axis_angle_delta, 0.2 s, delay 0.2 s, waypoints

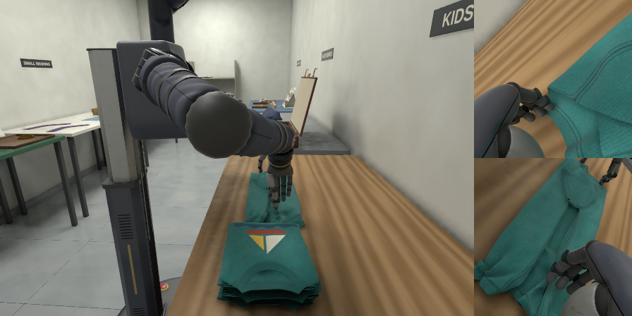R 363 -196 83, 2 -15 -99, 19 97 -14, 40, tips 14 19 124, 21 75 126, 4 74 125, -12 75 122, -28 77 109. L 451 250 17, 1 4 -100, -98 20 0, 80, tips 13 -3 124, 21 -98 125, 4 -99 125, -13 -98 121, -28 -99 105. Base. Camera 181 -907 443, 9 95 -29, 99 -10 -2

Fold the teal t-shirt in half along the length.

right position: -4.3 2.4 0.0; rotation: 0.98 -0.20 0.00 5.9; gripper: 4.0; thumb: 0.0 0.0 0.0; index: 0.0 0.0 0.0; middle: -0.1 0.0 0.1; ring: 0.0 0.0 0.0; little: 0.0 0.0 0.0
left position: 0.2 1.2 0.0; rotation: -0.61 -0.78 0.14 0.4; gripper: 8.0; thumb: 0.0 0.0 0.0; index: 0.0 -0.1 0.0; middle: 0.0 0.0 0.0; ring: 0.0 0.0 0.0; little: 0.0 0.0 0.0
base: 0.0 0.0 0.0
